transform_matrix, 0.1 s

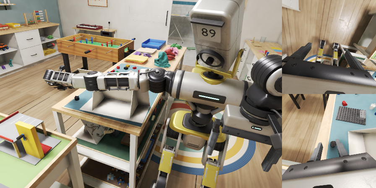R -51 -824 118, -72 -13 -69, -31 94 15, 43. L 398 67 347, 0 0 -100, 0 -100 0, 110. Base. Camera 746 -66 667, -82 -27 -50, -34 94 5
right matrix: -0.625 -0.313 -0.716 -0.051 -0.321 0.938 -0.130 -0.824 0.712 0.148 -0.686 0.118; gripper: 0.043
left matrix: 1.000 0.000 0.000 0.398 0.000 -1.000 -0.001 0.067 0.000 0.001 -1.000 0.347; gripper: 0.110
base: 0.000 0.000 0.000

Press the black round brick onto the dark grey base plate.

right matrix: -0.662 -0.262 -0.702 -0.073 -0.236 0.962 -0.137 -0.814 0.711 0.075 -0.699 0.085
